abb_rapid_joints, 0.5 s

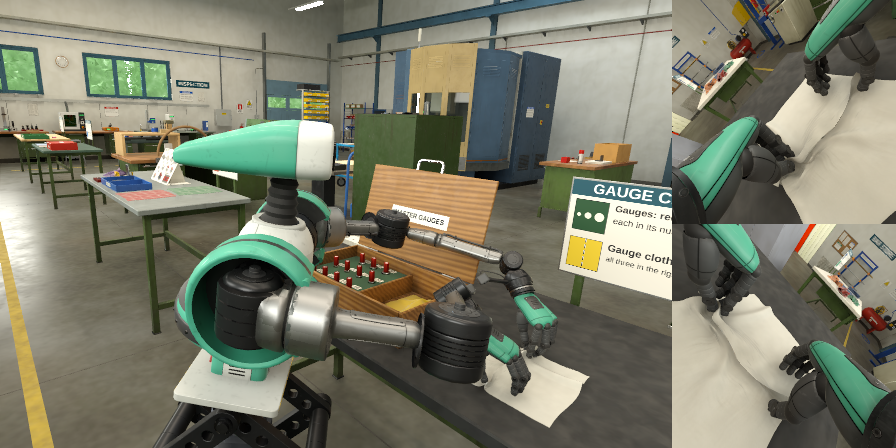R joints 92 6 -100 87 -135 92 -70, 528 61 17, 7 -2 -100, 91 -41 7, 47, tips 15 15 124, 21 77 125, 4 77 125, -13 78 122, -27 80 110. L joints 91 38 -94 58 127 -55 -64, 637 176 26, 3 -8 -100, -36 93 -9, 0, tips 15 -36 126, 23 -51 126, 4 -49 127, -13 -47 122, -28 -49 110. Torso joints 228. Base. Camera 193 -772 573, -4 97 -25, 100 5 3
T_ROB_R: MoveAbsJ [91.8,5.8,-99.8,87.2,-135.4,92.1,-69.8], vmax, fine, tool0;
T_ROB_R: g_MoveTo 47.3;
T_ROB_R: Set_thumb [14.7,14.6,124.2];
T_ROB_R: Set_index [21.0,76.8,125.3];
T_ROB_R: Set_middle [4.0,77.0,125.2];
T_ROB_R: Set_ring [-12.8,77.8,121.6];
T_ROB_R: Set_little [-27.4,79.6,109.5];
T_ROB_L: MoveAbsJ [90.9,38.3,-94.3,58.4,127.5,-55.0,-63.8], vmax, fine, tool0;
T_ROB_L: g_MoveTo 0.0;
T_ROB_L: Set_thumb [14.8,-36.4,125.6];
T_ROB_L: Set_index [22.5,-50.6,125.8];
T_ROB_L: Set_middle [4.2,-49.4,126.5];
T_ROB_L: Set_ring [-12.6,-46.7,121.6];
T_ROB_L: Set_little [-27.7,-49.3,109.6];
Set_torso [227.9];
Set_base [0.0,0.0,0.0];

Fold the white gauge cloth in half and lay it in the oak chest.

T_ROB_R: MoveAbsJ [91.7,7.5,-100.6,86.3,-136.0,90.1,-71.1], vmax, fine, tool0;
T_ROB_R: g_MoveTo 41.8;
T_ROB_R: Set_thumb [15.3,19.7,124.4];
T_ROB_R: Set_index [21.1,76.7,125.6];
T_ROB_R: Set_middle [4.1,77.1,124.9];
T_ROB_R: Set_ring [-13.0,78.1,121.5];
T_ROB_R: Set_little [-27.3,79.8,109.5];
T_ROB_L: MoveAbsJ [90.8,37.8,-94.3,57.8,127.5,-55.2,-63.9], vmax, fine, tool0;
T_ROB_L: Set_thumb [19.0,-69.7,110.5];
T_ROB_L: Set_index [18.8,-32.5,117.7];
T_ROB_L: Set_middle [4.9,-39.4,121.3];
T_ROB_L: Set_ring [-12.6,-46.6,121.6];
T_ROB_L: Set_little [-27.6,-49.2,109.6];
Set_base [0.1,0.0,0.0];
